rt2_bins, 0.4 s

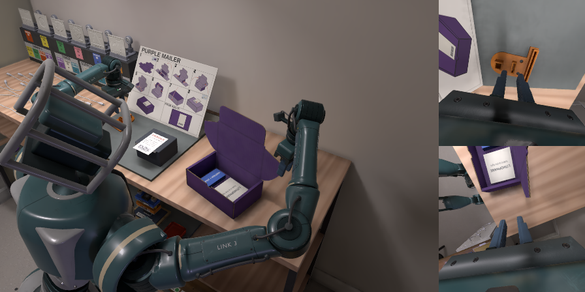R 520 -252 1084, 0 18 -98, 100 0 0, 23. L 471 568 939, 0 -1 -100, -100 -4 0, 22. Base. Camera -134 -613 1726, 57 54 -61, 70 -71 2

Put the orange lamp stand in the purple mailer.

0 128 128 128 128 128 128 202 126 125 115 128 128 128 204 128 128 128
